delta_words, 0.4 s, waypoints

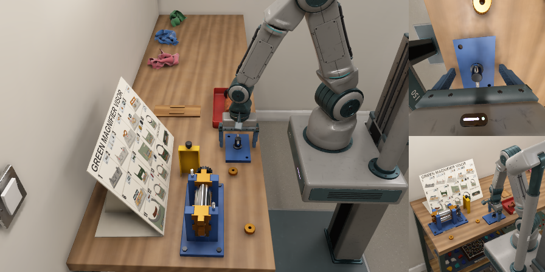R 104 797 900, 0 100 0, -100 0 4, 103. Base. Camera 1684, -1 65 76, 100 2 0

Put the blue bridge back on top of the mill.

R right 1 down 12 away 1 B500500500
